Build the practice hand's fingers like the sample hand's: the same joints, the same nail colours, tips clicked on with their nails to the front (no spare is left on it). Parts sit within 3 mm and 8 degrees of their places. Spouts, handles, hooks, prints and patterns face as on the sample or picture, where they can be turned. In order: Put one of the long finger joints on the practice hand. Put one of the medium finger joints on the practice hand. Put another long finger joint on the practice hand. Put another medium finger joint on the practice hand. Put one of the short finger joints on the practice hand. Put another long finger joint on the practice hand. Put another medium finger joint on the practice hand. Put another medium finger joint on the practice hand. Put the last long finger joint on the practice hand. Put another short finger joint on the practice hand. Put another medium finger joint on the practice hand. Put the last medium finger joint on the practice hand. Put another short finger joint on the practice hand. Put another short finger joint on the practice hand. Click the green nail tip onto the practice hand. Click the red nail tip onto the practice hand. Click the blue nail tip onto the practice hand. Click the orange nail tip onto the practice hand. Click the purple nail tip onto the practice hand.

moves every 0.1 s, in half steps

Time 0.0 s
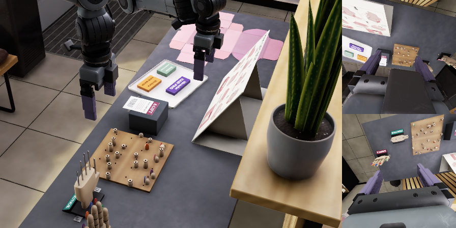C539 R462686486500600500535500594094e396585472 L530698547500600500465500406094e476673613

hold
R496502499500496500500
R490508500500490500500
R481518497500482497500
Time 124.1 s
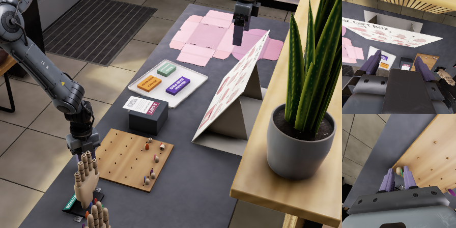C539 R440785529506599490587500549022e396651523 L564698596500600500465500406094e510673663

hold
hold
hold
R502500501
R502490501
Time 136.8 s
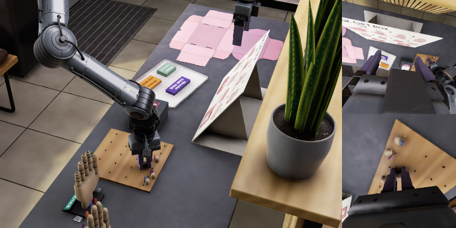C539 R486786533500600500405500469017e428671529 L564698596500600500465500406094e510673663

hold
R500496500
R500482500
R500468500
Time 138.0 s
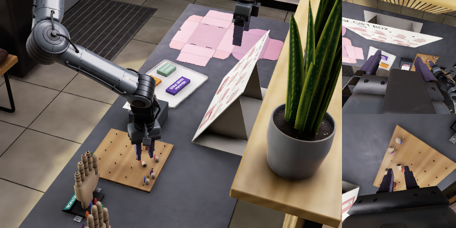C539 R486775533500600500405500469030e425665526 L564698596500600500465500406094e510673663

hold
R500500500496500499500
R500498500488500495497
R499498502479500493500
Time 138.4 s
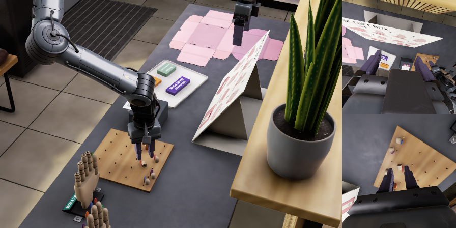C539 R487775533502600496405500469030e424665525 L564698596500600500465500406094e510673663

R497498503471498491500
R500498503468498489500
R499498502466500488500
R499500502466500488500
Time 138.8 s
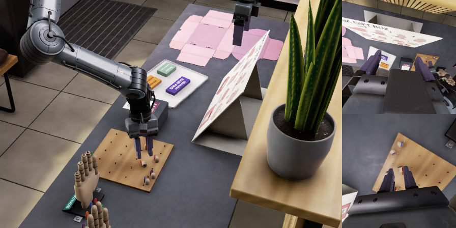C539 R486774533509596473405500468027e420666526 L564698596500600500465500406094e510673663

R499500504466500488500
R499500504466500488500
R499500504465500489500
R501500506466498490500
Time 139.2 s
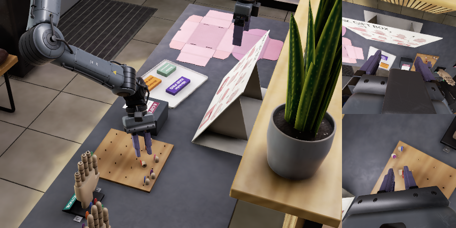C539 R486774534517584449405500468027e421668527 L563698596500600500465500406094e510673663

R499500504469498490500
R500500500475500490500
R501500498481500492500
R500498500488500495500
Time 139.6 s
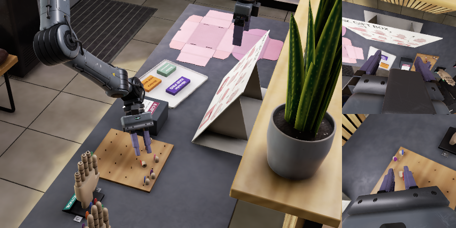C539 R486774535522572435405500468027e430668528 L564698596500600500465500406094e510673663

hold
hold
hold
hold
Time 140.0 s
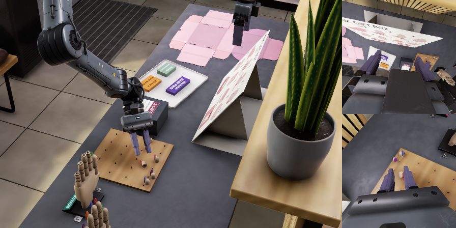C539 R486774535523570432405500468027e432668528 L564698596500600500465500406094e510673663

R500516500500502500500
R500532500500506500500
R499542502
R499544502
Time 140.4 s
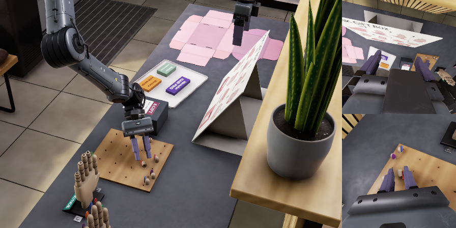C539 R486781535521570432405500470027e433672531 L564698596500600500465500406094e510673663

R500532500
R500516500
R500506500
hold
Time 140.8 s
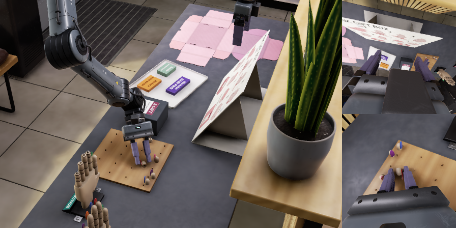C539 R486785535521570432405500470027e434675534 L564698596500600500465500406094e510673663

hold
R499502502500500500473
hold
hold
hold
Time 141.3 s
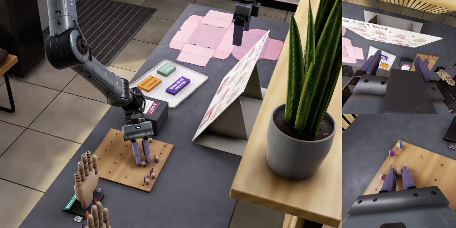C539 R486785535521569431405500470016e434675534 L564698596500600500465500406094e510673663

hold
R500502500
R500498500
R500488500
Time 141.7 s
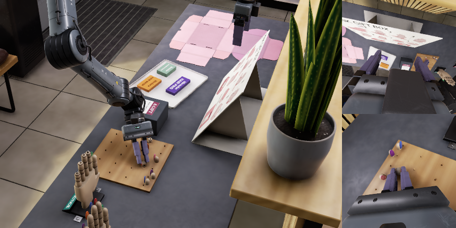C539 R486785535521570432405500470015e434675534 L564698596500600500465500406094e510673663

R500474500
R496472499509500502500
R490478502516500506500
R483484504525500508500
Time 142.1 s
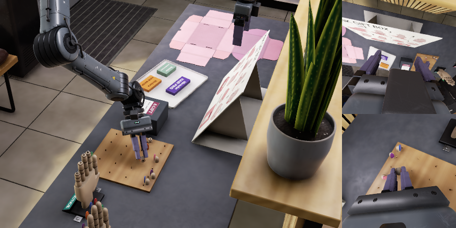C539 R484779536519576438405500470015e428671530 L564698596500600500465500406094e510673663

R484488507531500510500
R482490503534500510500
R481492505534500510500
R481492505532500511500
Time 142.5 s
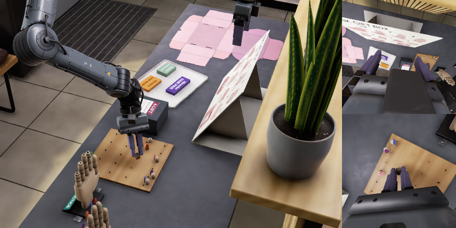C539 R480777537514589456405500470015e416668528 L564698596500600500465500406094e510673663

R482492506534500512500
R481494505535500511500
R479496506535500511500
R479498506534500512500
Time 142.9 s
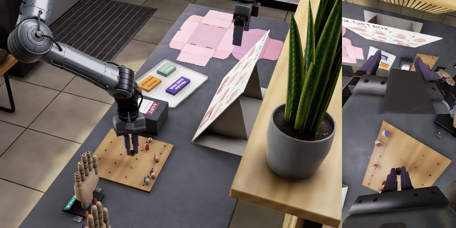C539 R475775538505599484405500470015e413664526 L563698596500600500465500406094e510673663

R482498506532500511500
R482498506534500510500
R481500505534500510500
R481502505532500511500
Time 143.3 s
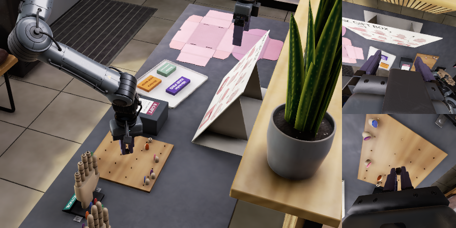C539 R471775539497600509405500470015e414662524 L563698596500600500465500406094e510673663

R482502506534500512500
R482504506535498511500
R482504503534500510500
R481506505532500511500
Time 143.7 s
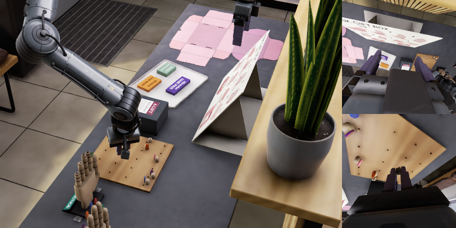C539 R467776540489593535405500470015e418664525 L564698596500600500465500406094e510673663

R479508506532500511500
R481508507534500510500e554520513
R482508506532500511500e573518519
R485508503528498510500e580520525
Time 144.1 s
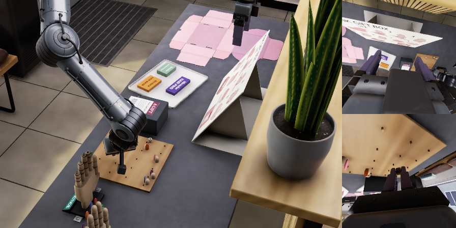C539 R463778542482580557405500470015e430669529 L563698596500600500465500406094e510672663

R485510506526498509500e593524538
R485512508522502508500e595528548
R491514511513504506500e574524546
R492512504510500503500e555514538
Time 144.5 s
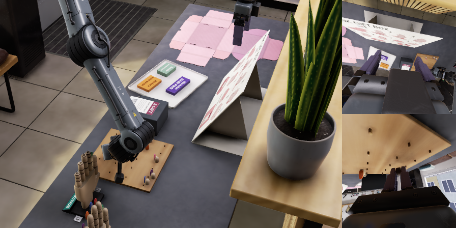C539 R460780544479571568404500471015e448674538 L564698596500600500465500406094e510673663

R496506489509498502500e543508530
R500512487
R498522496
R496520502
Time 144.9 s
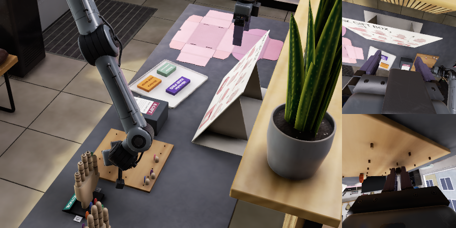C539 R460784542478568570405500470015e455677543 L564698596500600500465500406094e510673663

R497512500
hold
hold
hold
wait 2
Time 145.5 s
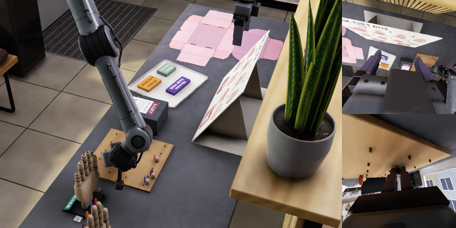C539 R460785542478568570405500470015e455678544 L564698596500600500465500406094e510673663

R498502499
hold
hold
R498502499500498500515
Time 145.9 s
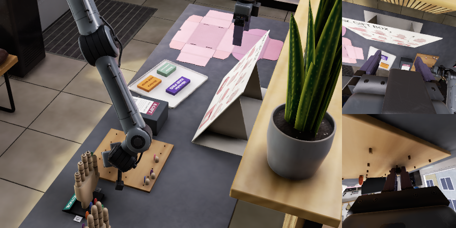C539 R460785542478568570404500470015e455678544 L564698596500600500465500406094e510673663

hold
hold
hold
hold
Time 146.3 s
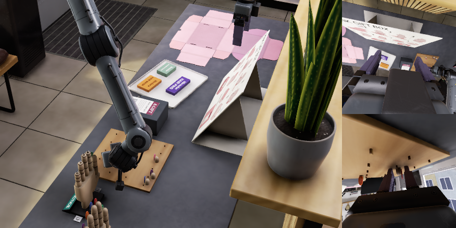C539 R460785542478568570405500470030e455678545 L564698596500600500465500406094e510673663

hold
R499498502
R499484502
R500470500500502500500e485470462
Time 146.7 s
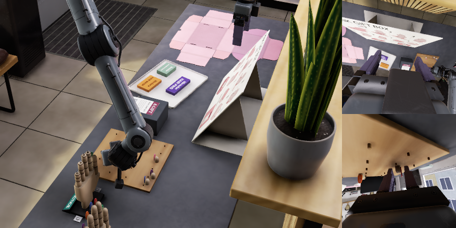C539 R460783542478568570405500470030e455677543 L564698596500600500465500406094e510673663

R501460498e471456444
R498460499497500500500e453450438
R498476499490498497500e433450439
R498490499482498493497
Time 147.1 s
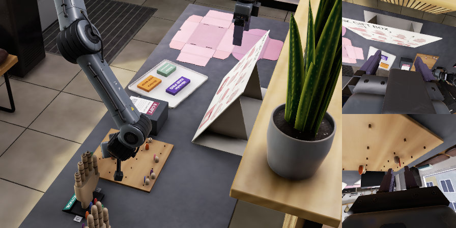C539 R460776542478571567405500470030e444666530 L564698596500600500465500406094e510673663

R501494498474500491500
R504494498468502489500
R501494498468500489500
R500496500468500489500
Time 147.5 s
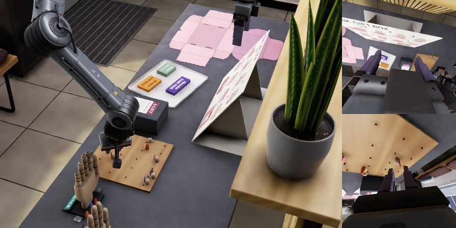C539 R460775541485587547405500470027e426657521 L563698596500600500465500406094e510673663

R502498504468500489500
R499500504468500489500
R498502506466500490500
R499502504466500490500
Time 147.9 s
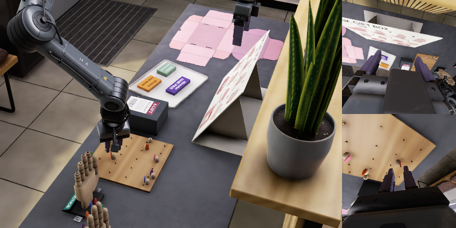C539 R460775542492597523405500470027e417652519 L564698596500600500465500406094e510673663

R499504504468500489500
R497504503472500490500
R499502502478500492500
R500500500484500494500
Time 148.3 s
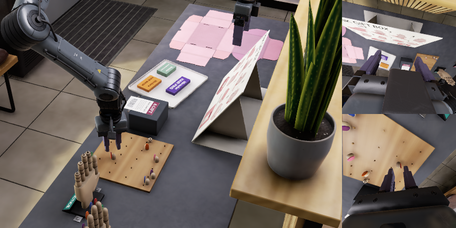C539 R460775543499600503405500470027e414650519 L564698596500600500465500406094e510673663

R500500500490500497500
hold
hold
R502518501
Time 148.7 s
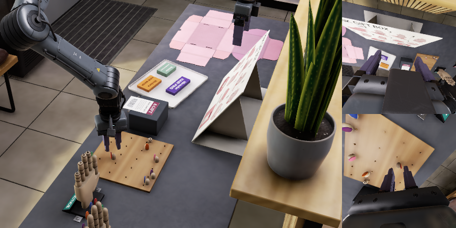C539 R460775543500600500405500470027e413651519 L564698596500600500465500406094e510673663

R502534501
R500544503
R501546498
R501534498
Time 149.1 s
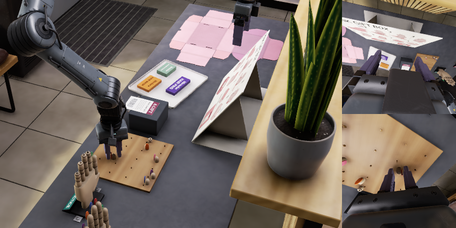C539 R460785543500600501405500470027e416656521 L564698596500600500465500406094e510673663

R502518501
R500506500
hold
R500500500500502500473
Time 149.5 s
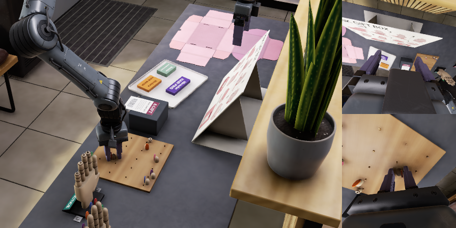C539 R460786543500600500405500470027e417658522 L564698596500600500465500406094e510673663

hold
hold
hold
hold
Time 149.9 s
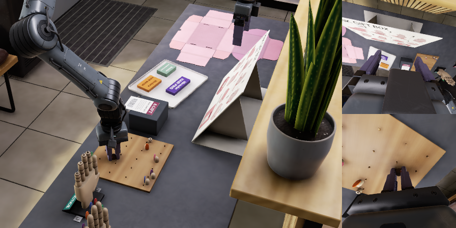C539 R460786543500600500404500471016e417658522 L564698596500600500465500406094e510673663

hold
R500496500
R500484500
R500466497500504500500
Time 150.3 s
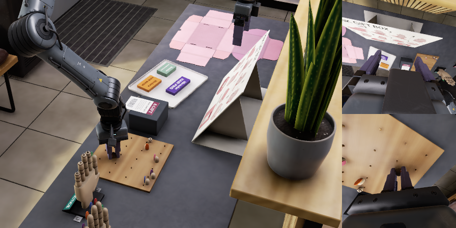C539 R460784543500600500404500471015e416657521 L564698596500600500465500406094e510673663

R496440483500514500500
R490418471500524500500
R486412457500528500500
R484414448500528500500
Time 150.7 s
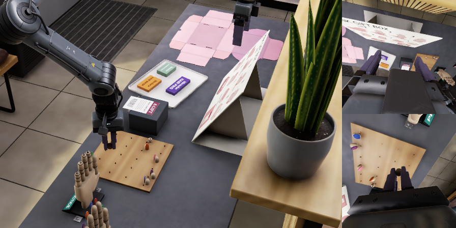C539 R458766536501600500401501489015e409645518 L564698596500600500465500406094e510673663

R480418439502530501500
R478422432502530501500
R476426428500530500500
R476430426500530500500
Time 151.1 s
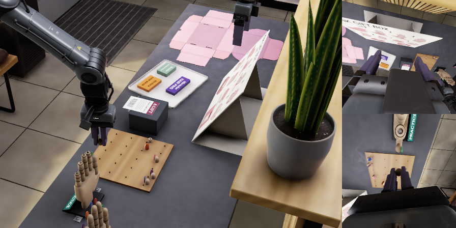C539 R454751522500600500400500509015e399630517 L564698596500600500465500406094e510673663

R477436424500530500500
R477442424500528503500
R480458434502522501500
R484474448500518500500
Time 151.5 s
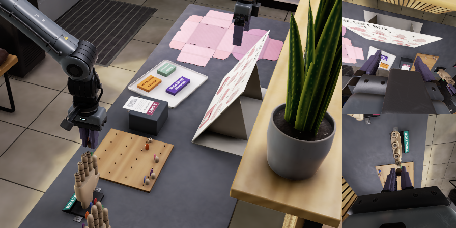C539 R448738505500600501405500531015e393621518 L564698596500600500465500406094e510673663

R490490468500512500500
R494500485
R499504494
hold
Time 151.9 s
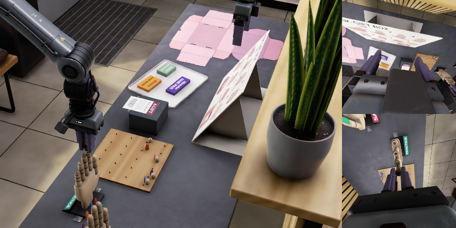C539 R447737502500600501406500534015e393620518 L564698596500600500465500406094e510673663

hold
hold
R499506502
R499510502
R500512503
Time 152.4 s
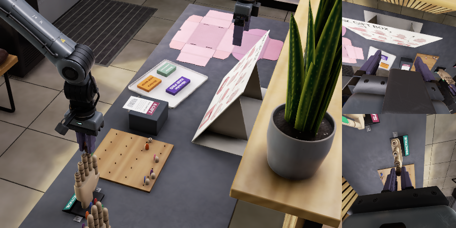C539 R447739502500600501406500534015e393621518 L564698596500600500465500406094e510673663

R502510501499502502500
R500512503
R501514506
R498520509
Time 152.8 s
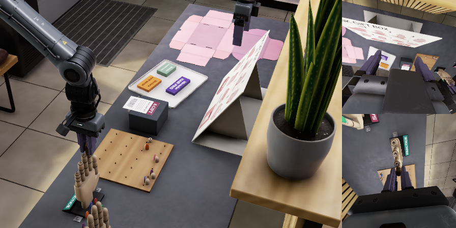C539 R447740502500600500406500535015e394622518 L564698596500600500465500406094e510673663

R500524510
hold
hold
hold
R499508504
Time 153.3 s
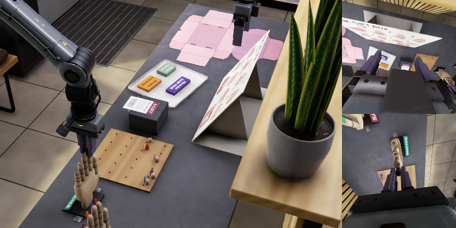C539 R447741502500600499406500535015e394622518 L563698596500600500465500406094e510673663

R499500502
R500498500
hold
hold
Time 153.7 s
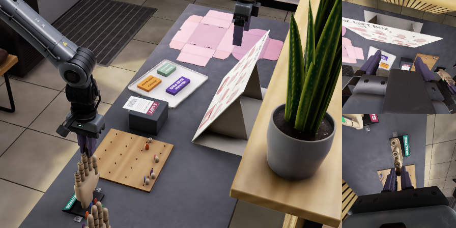C539 R447741502499600500406499535015e394622518 L564698596500600500465500406094e510673663

R500498500501500498512
hold
hold
hold
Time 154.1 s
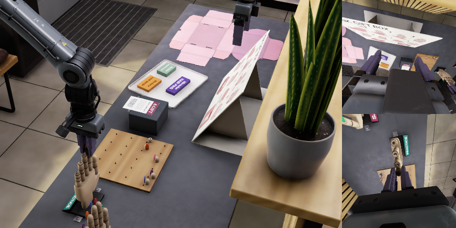C539 R447741502500600500406500535015e394622518 L564698596500600500465500406094e510673663

hold
hold
R500498500
R500484500
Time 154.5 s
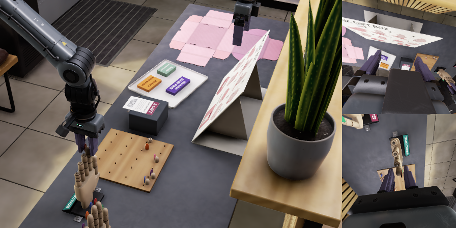C539 R447740502500600501406500535027e394622518 L564698596500600500465500406094e510673663

R500468500
R504458501499498502500
R513458503
R532480508497498500500
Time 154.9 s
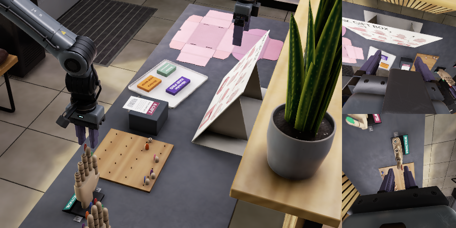C539 R449732503500600500406500534027e392619519 L564698596500600500465500406094e510673663

R551510514496496502500
R569542521496494502500
R579560524494494501500
R576570524494494501500e574572492
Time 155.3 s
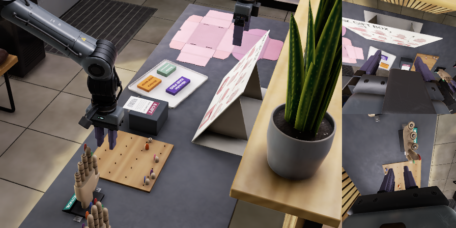C539 R463740507499600497405500531027e402630516 L564698596500600500465500406094e510673663

R573574522493494502500
R573576519493494502500
R567580522494494501500
R562582520494494501500
